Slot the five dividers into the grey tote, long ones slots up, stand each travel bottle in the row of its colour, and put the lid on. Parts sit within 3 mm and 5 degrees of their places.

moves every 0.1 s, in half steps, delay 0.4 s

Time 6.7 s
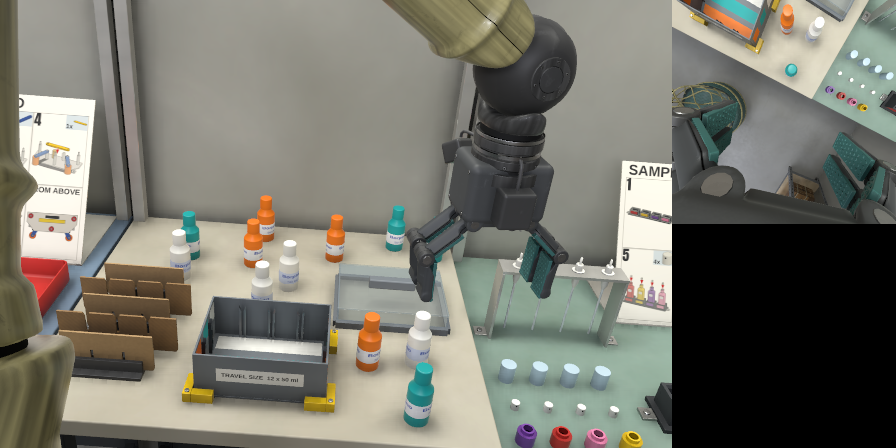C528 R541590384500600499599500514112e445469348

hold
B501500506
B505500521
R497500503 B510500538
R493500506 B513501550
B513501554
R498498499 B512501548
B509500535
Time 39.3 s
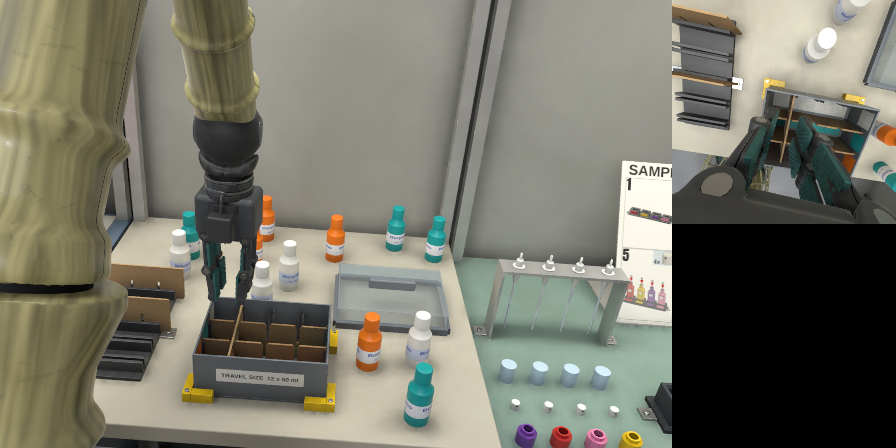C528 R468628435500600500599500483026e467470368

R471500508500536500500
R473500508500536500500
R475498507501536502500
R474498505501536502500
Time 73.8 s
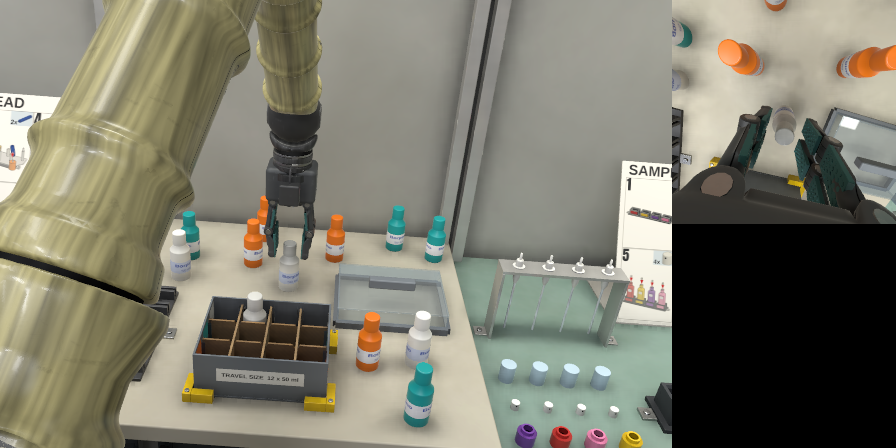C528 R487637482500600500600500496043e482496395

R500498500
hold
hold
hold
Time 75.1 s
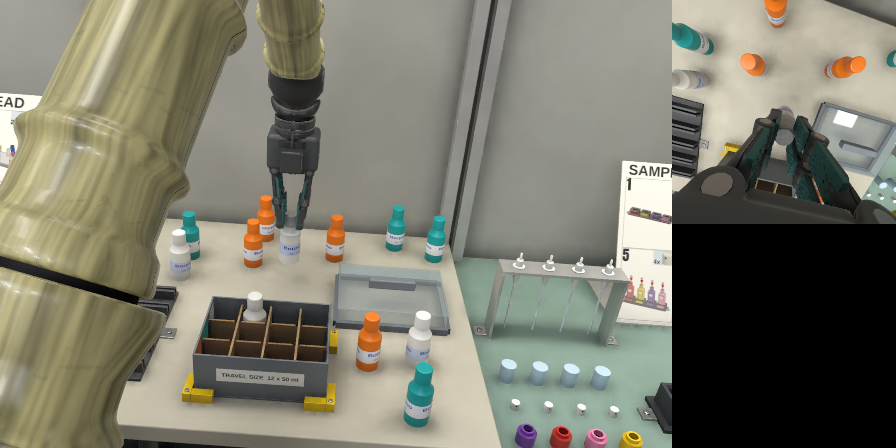C528 R487620482500600501600500496019e482487387

R501500394e511458430
R502502399498498499500e507464438
R500502413e504472447
R500508434e502482464
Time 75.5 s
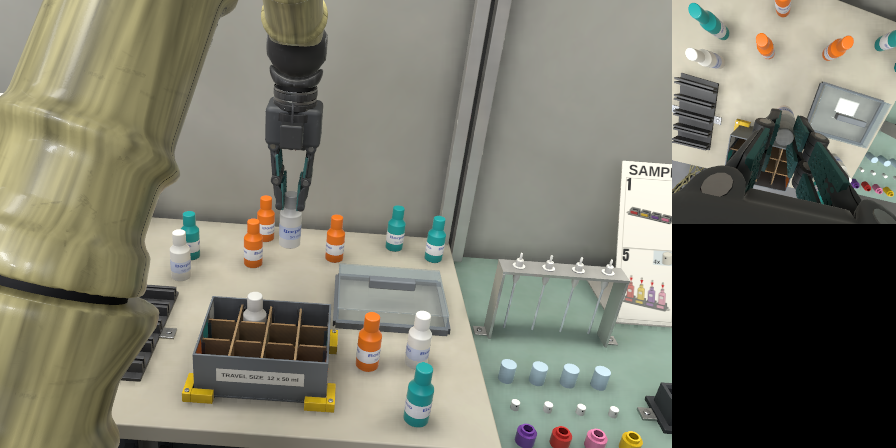C528 R488608467500600501600500497019e482476372

R500514456e501490483
R500516479e501498498
R500514494e500504506
Re499504504
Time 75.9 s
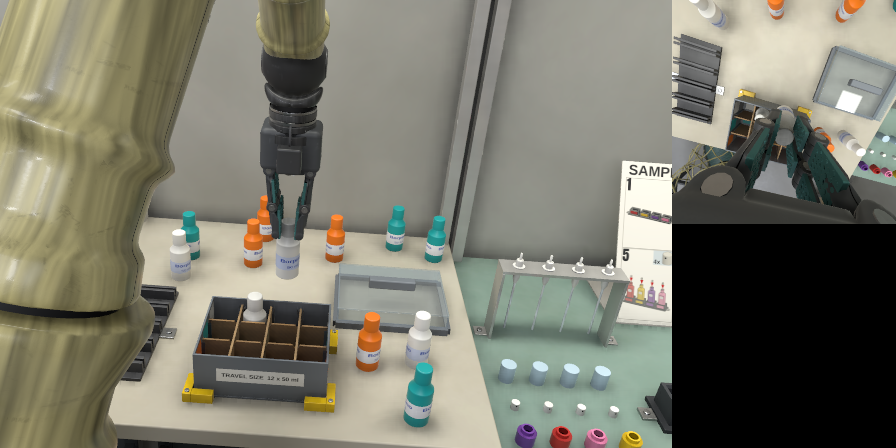C528 R488608446500600501600500498019e484468358

hold
R498498499
hold
hold
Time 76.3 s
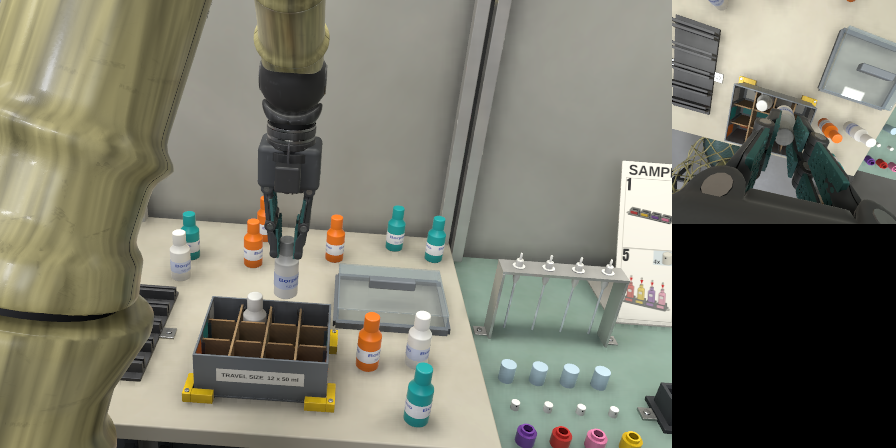C528 R489611440500600500600500498019e484467356

hold
hold
R501524498
R501550498501500502500
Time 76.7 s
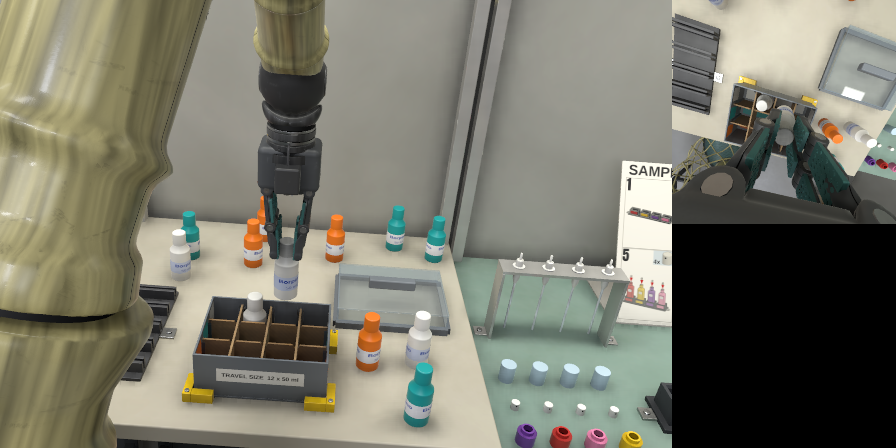C528 R488612440500600500600500498019e484467356

R500568500
R500574500
R499568498502500499500
R498558499
R499544498
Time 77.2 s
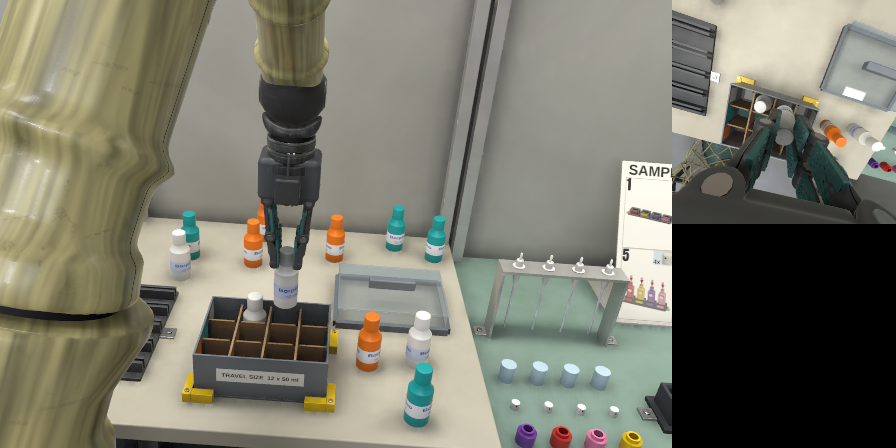C528 R489617439500600500600500498019e485469360

R500530500
R500512500
hold
R499502498
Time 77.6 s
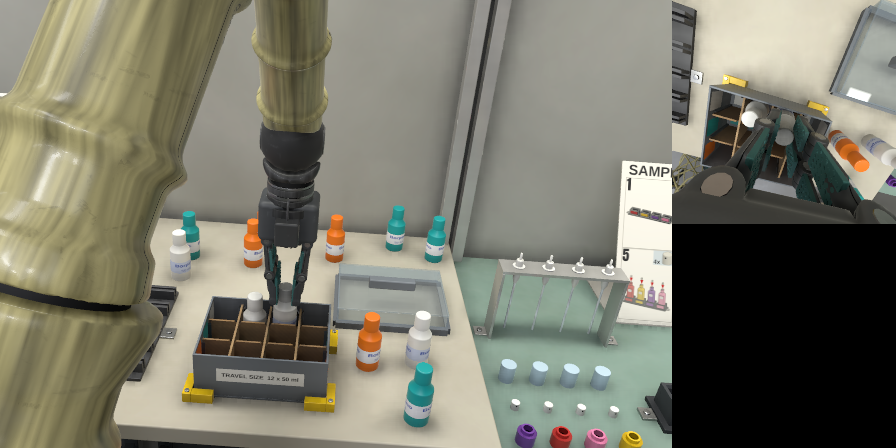C528 R489631440499600500600501498019e486476370

hold
R499502498500500500511
hold
hold
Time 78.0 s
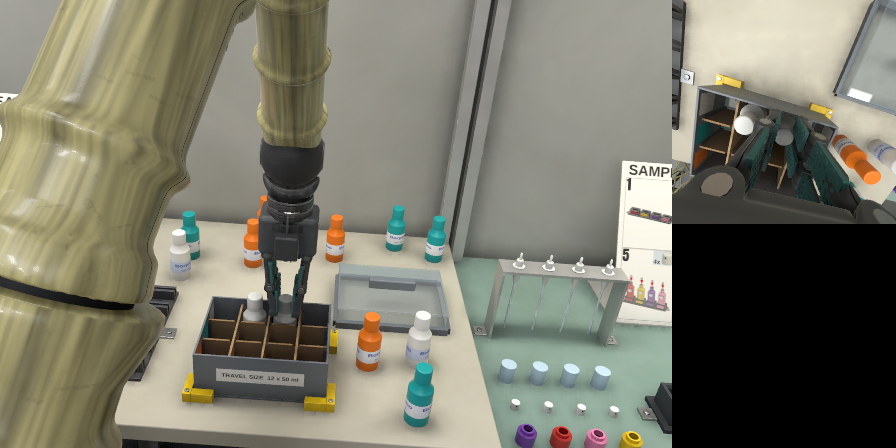C528 R489636440499600501600501498019e486478373

R500498500
hold
hold
hold
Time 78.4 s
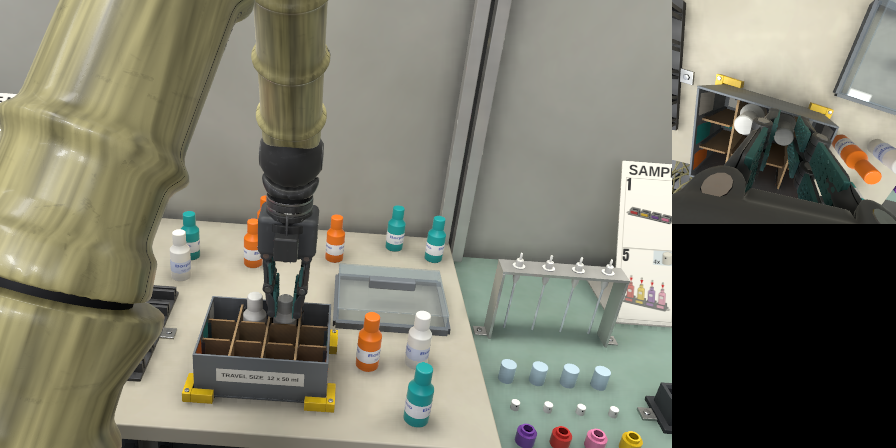C528 R489636439499600501600501498030e486478373

R498500501
hold
R500494500
R499470498
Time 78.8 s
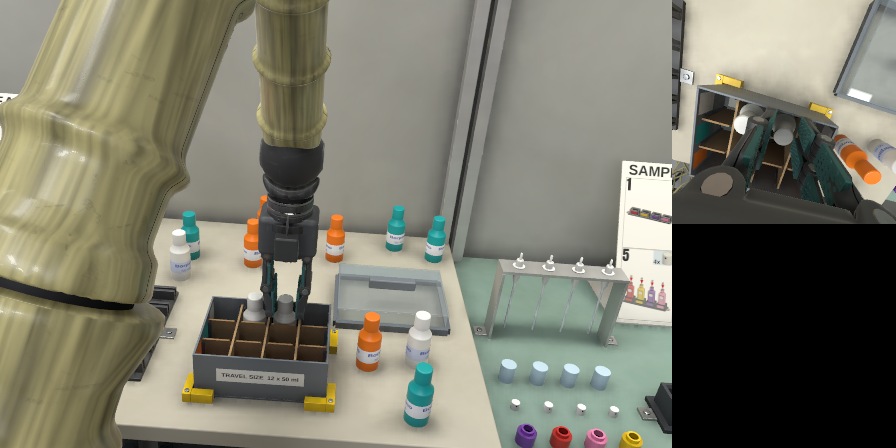C528 R489636439499600501600501498030e486477373

R503448497
R529442492
R560454485500500500512
R585480478498502501500
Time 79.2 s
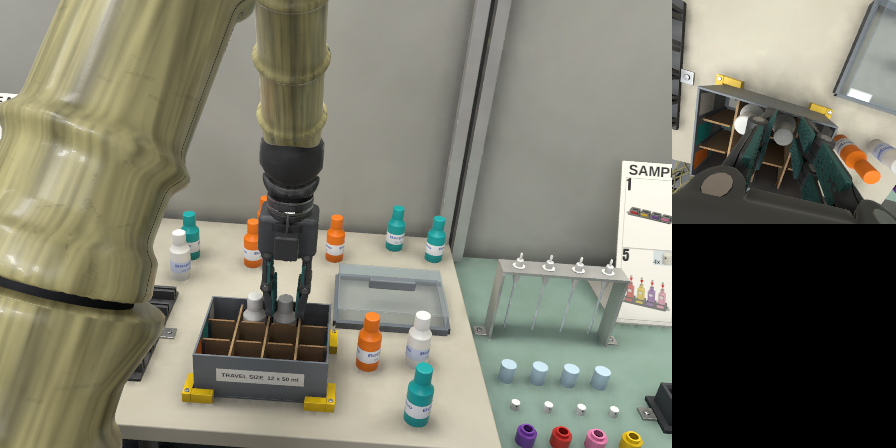C528 R489636440499600501600501498030e486477373

R595502477
R590510479
R577508480499502498500
R560504483
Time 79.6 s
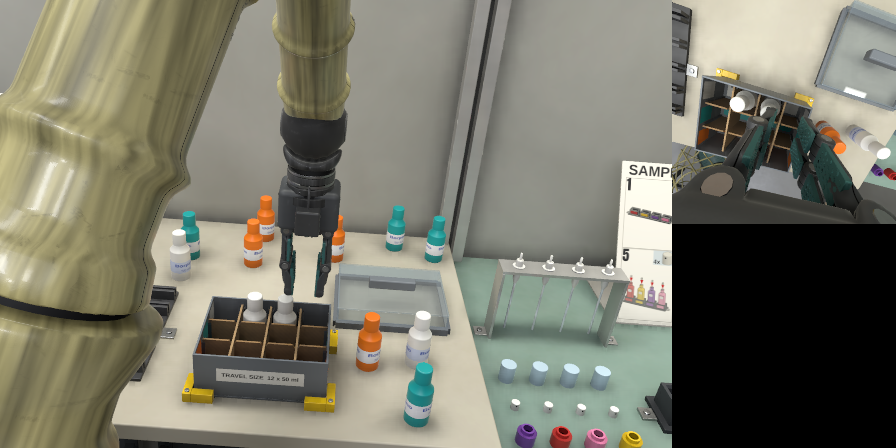C528 R498624437499600501600501498030e490472363

R542504488
R522508496
R506510498
hold
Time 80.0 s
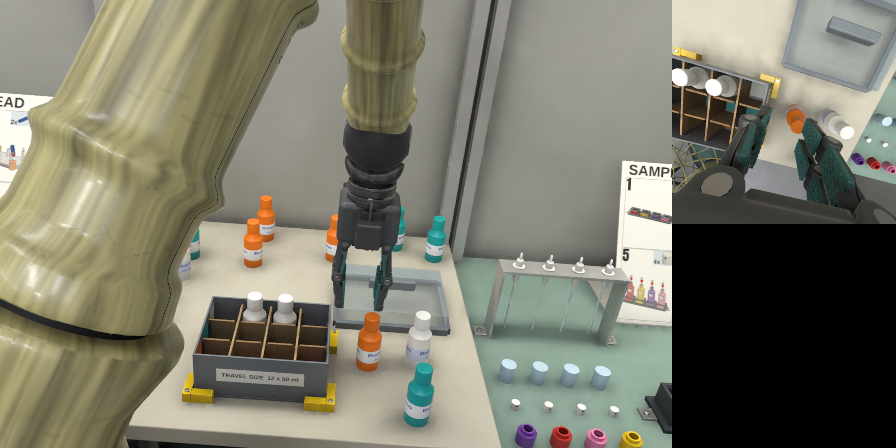C528 R517626433499600500600501496042e501474358

R498502499
hold
hold
R500498500
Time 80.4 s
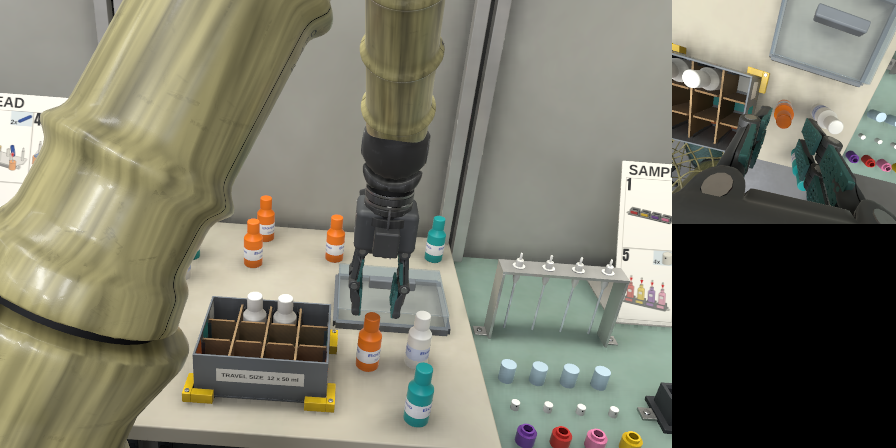C528 R521628432499600500600501496042e505476358

hold
hold
hold
R497522505
R496542509
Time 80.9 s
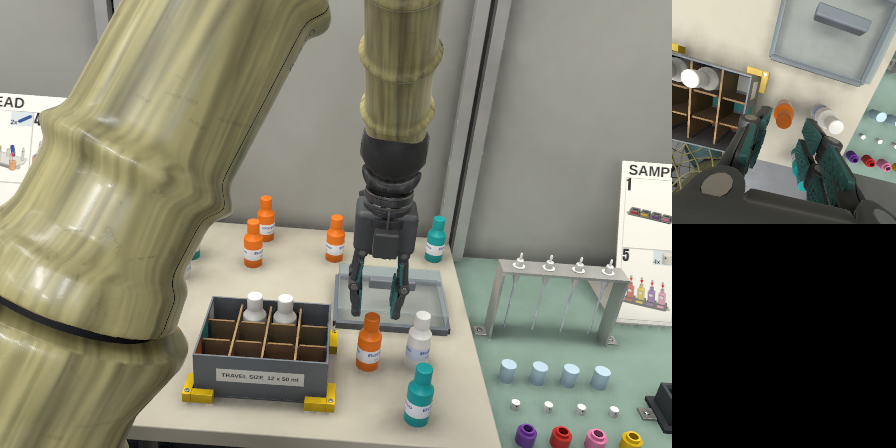C528 R521628432500600500600500496042e504476358

R498542507e511522530
R499530502e509516518
R498514499e505508509
Re501502502
hold
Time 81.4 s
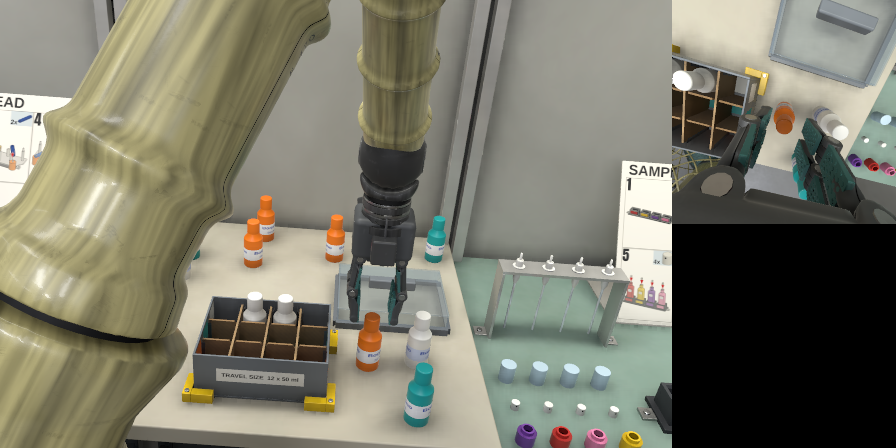C528 R521633432500600500600500496042e505478362

R499500498500500500460
R499500498500500500460
R500498500500500500464
hold
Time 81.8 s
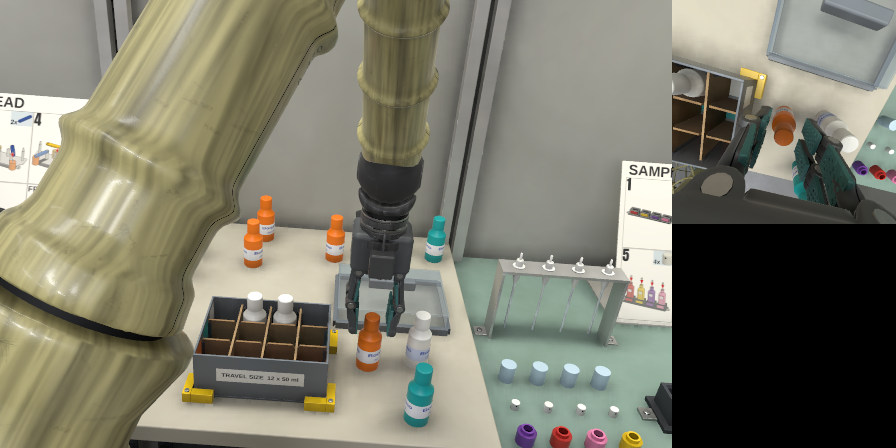C528 R521637433500600500600500496042e506480365

hold
hold
hold
hold
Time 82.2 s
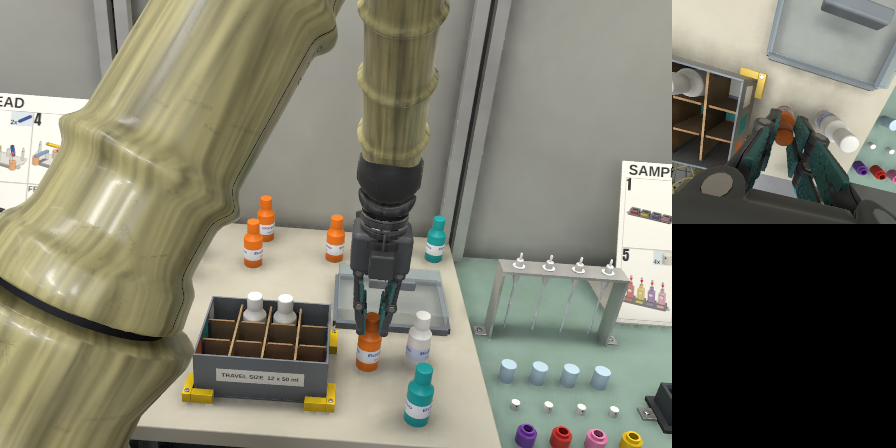C528 R521637433500600500600500496020e506481365

hold
R499474498
R498444499
R497416497
R497402497e453450453
R490400493e419446463
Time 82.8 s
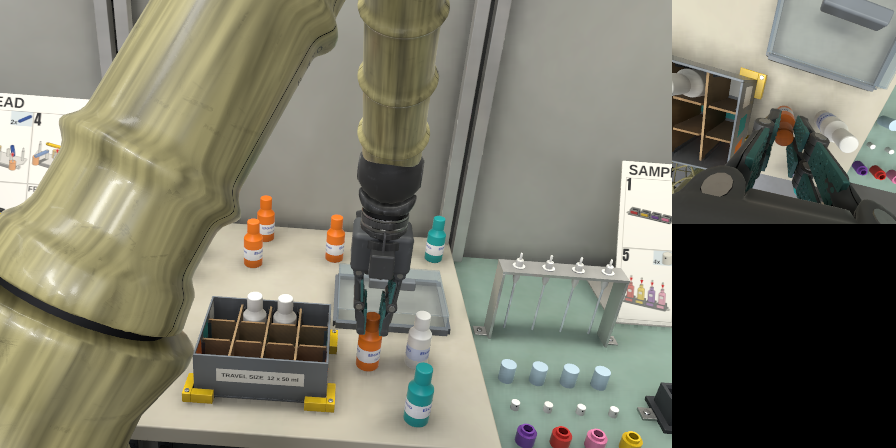C528 R521637433500600500600500496020e506481365

R475412484e398448469
R448444465e384454479
R429476448500498500500e384464486
R429494448e413474481
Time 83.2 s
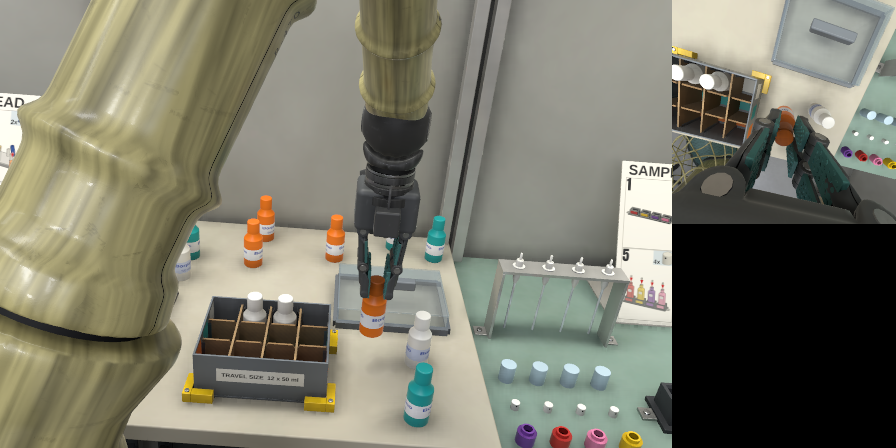C528 R521618432500600501600500496020e501472355

R437502454
R452510464
R468514476498498501500
R484514488
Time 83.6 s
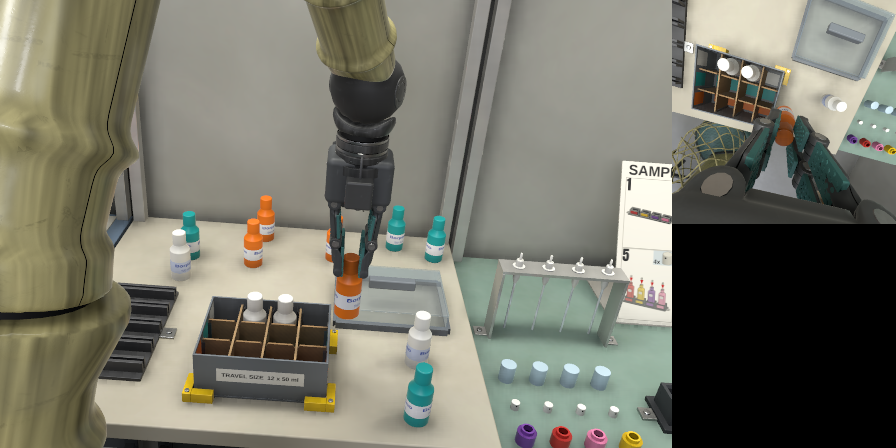C528 R508608424500600501600500497020e477462350

R495512495
R500508500
R500502500
hold
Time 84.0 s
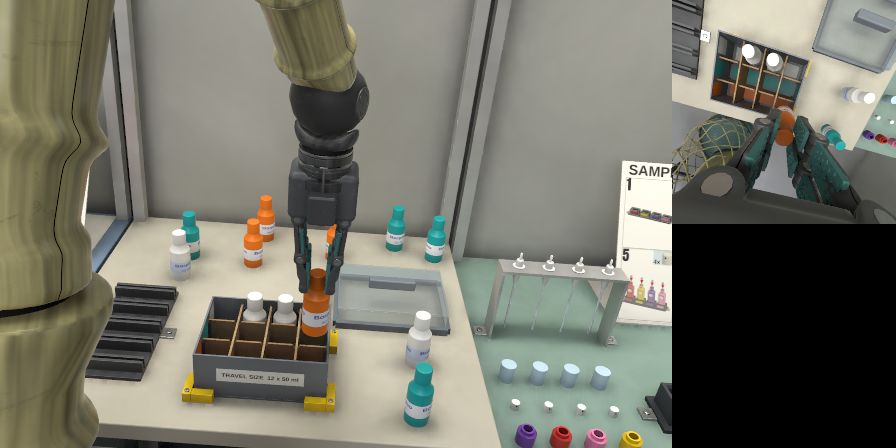C528 R499610417500600500600500498020e468459346

hold
hold
hold
hold
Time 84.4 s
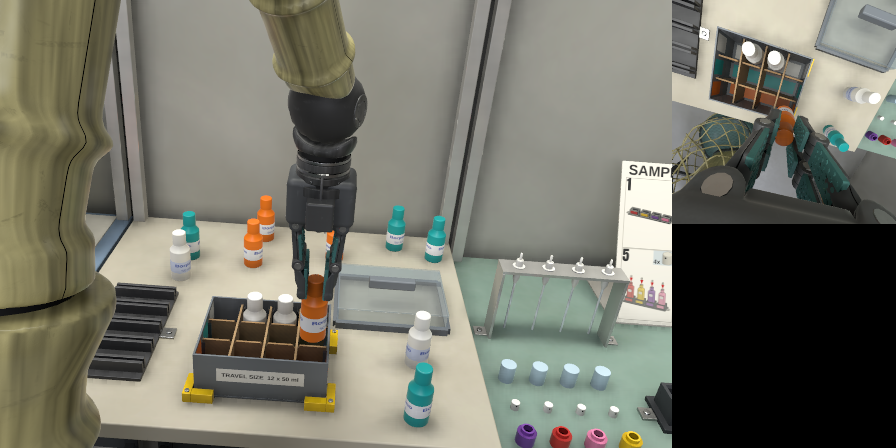C528 R499612417500600500600500498020e469460348

R500522500
R501548502
R502568501
R500576500
R499570498
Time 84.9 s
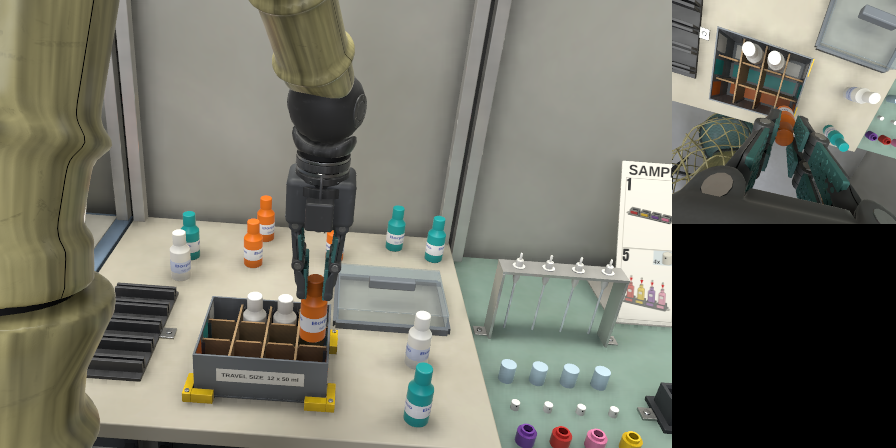C528 R499612417500600500600500498020e469460348

R499558498
R498544499
R498530499
R499512498
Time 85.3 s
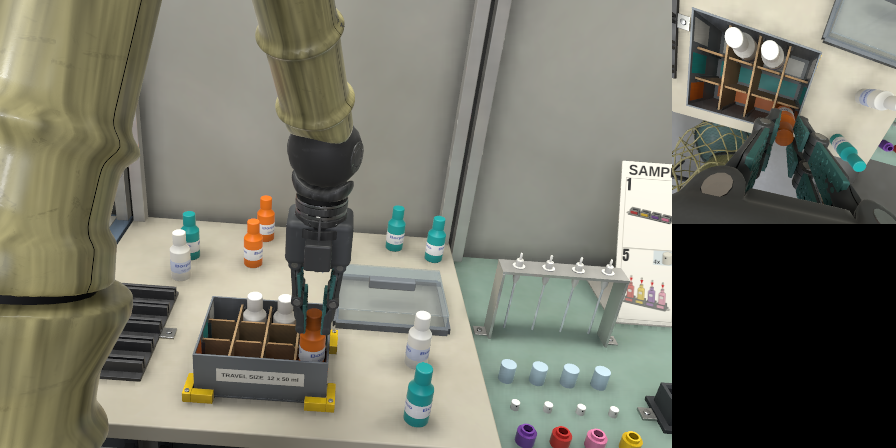C528 R499628417500600499600500498020e474465358

hold
hold
hold
R500502500500500500510
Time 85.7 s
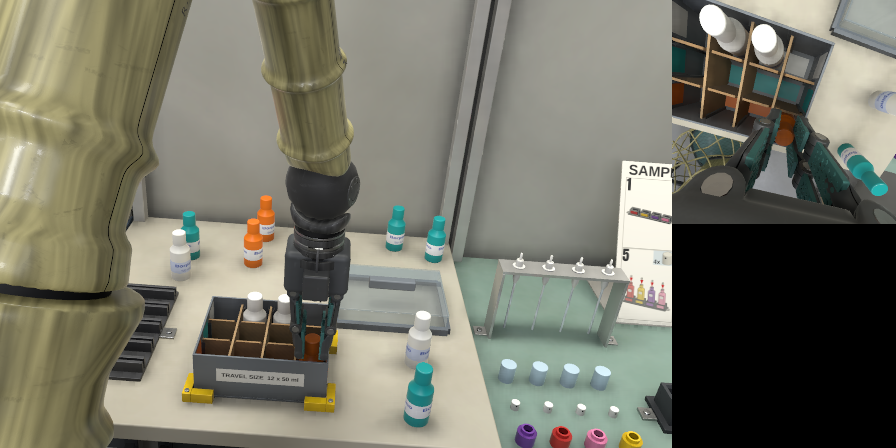C528 R499636417500600500600500498020e477471367

hold
hold
hold
hold
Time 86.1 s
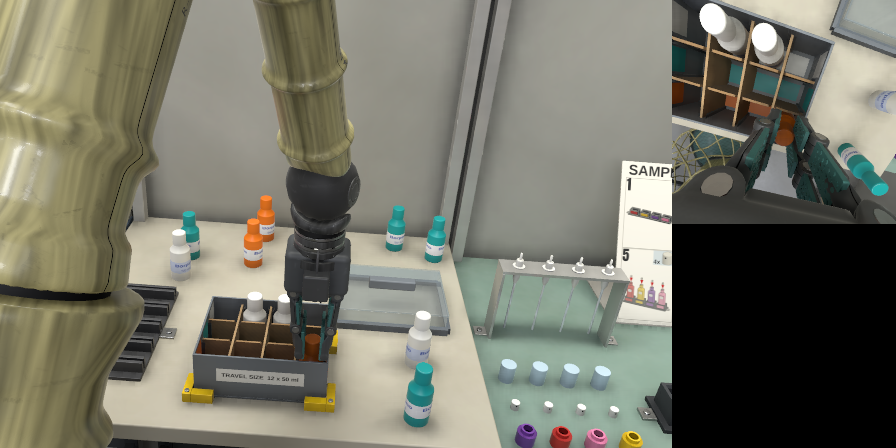C528 R499636417500600500600500498020e478471367

hold
R498474501
R502450499
R522440490
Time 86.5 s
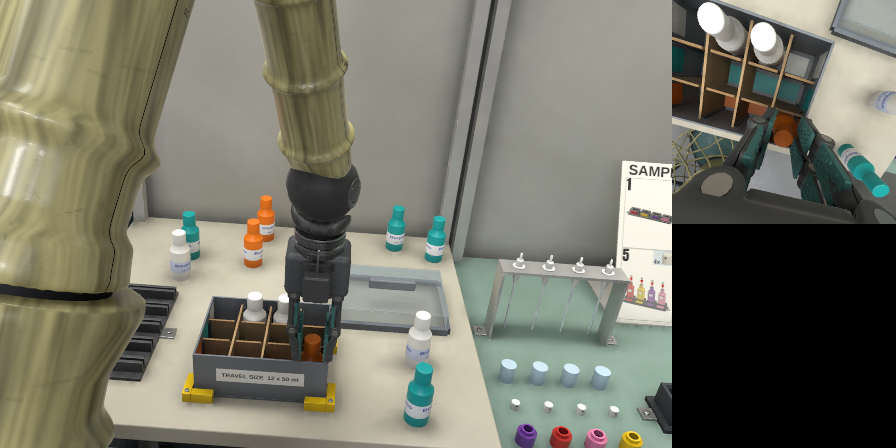C528 R499637417500600500600500498030e478471367

R544446481500502500512
R571472478
R587498475
R590508472
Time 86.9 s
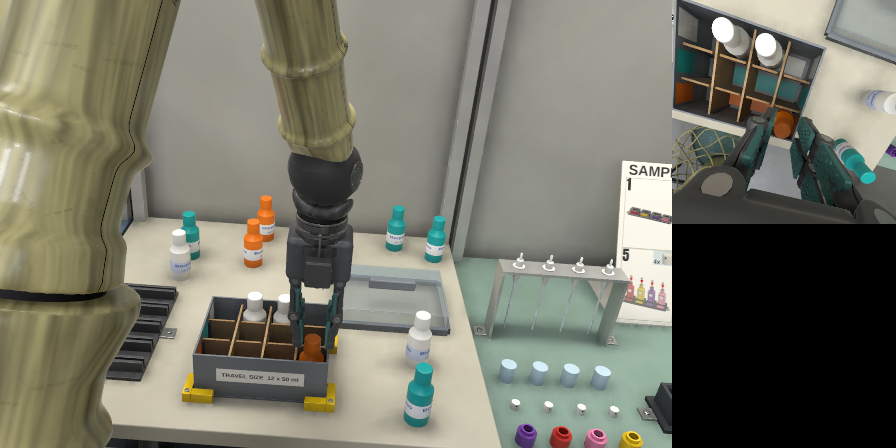C528 R500630417500600500600500498030e476468362

R587508471
R577506472499502498500e538510495
R566506477e516508506
R552504485e507508509
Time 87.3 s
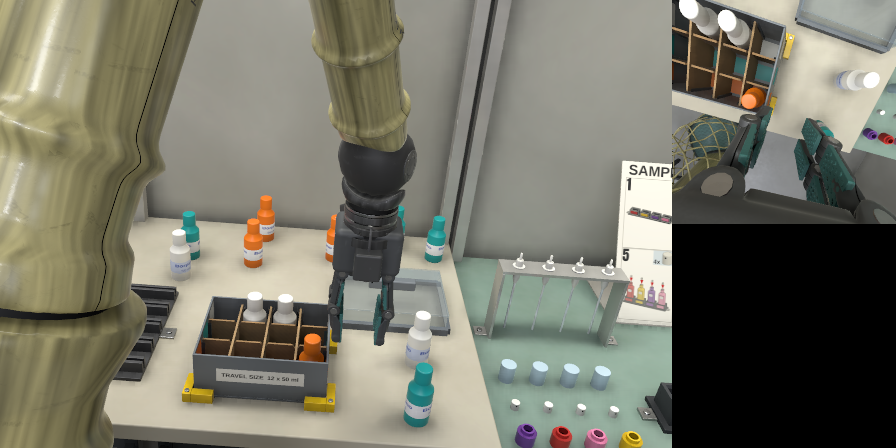C528 R516625412499600500600501497042e484465354

R537504490e503506512
R519506493e494504516
R505510496e491504519
Re493504512
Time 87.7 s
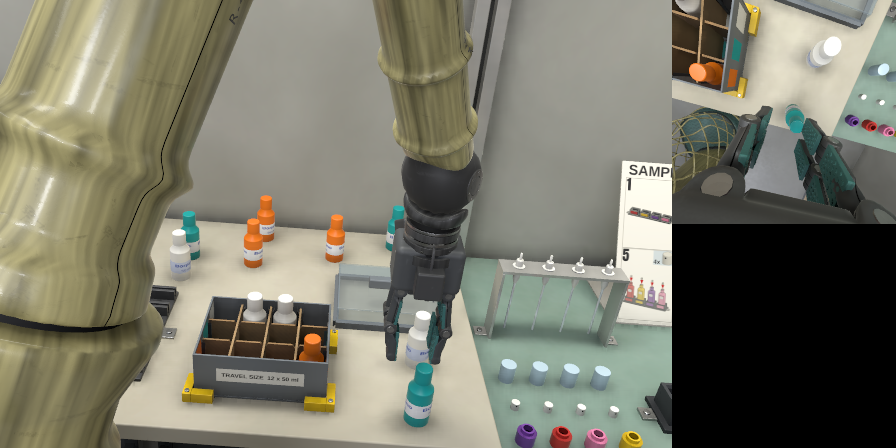C528 R533626406499600500600501496042e493468352

hold
hold
hold
hold
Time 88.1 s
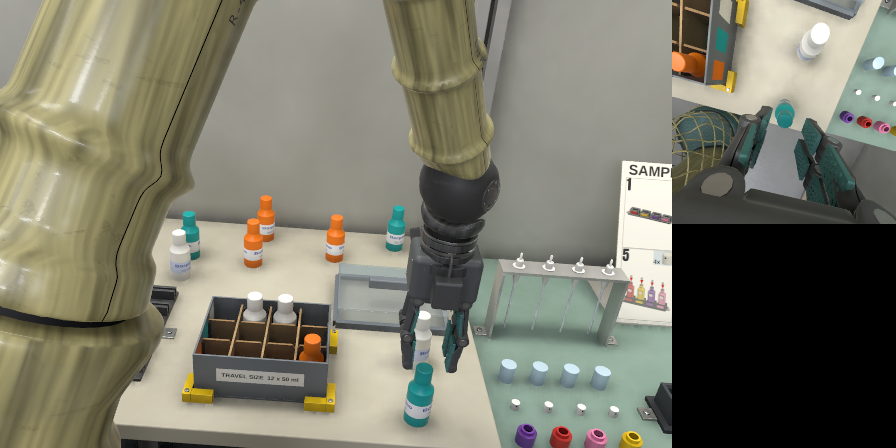C528 R537628405500600500600500496042e494469355

hold
hold
R498522507
R497542511
R500544508
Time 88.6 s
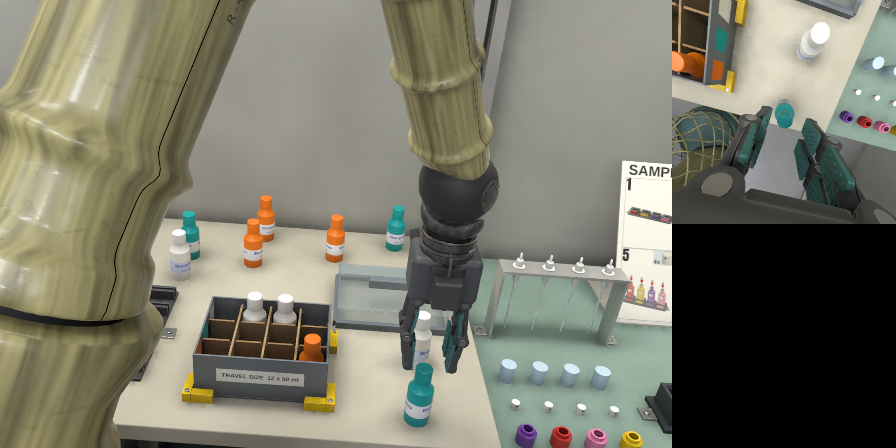C528 R537628405500600500600500496042e493469355

R501532502
R498514499
hold
hold
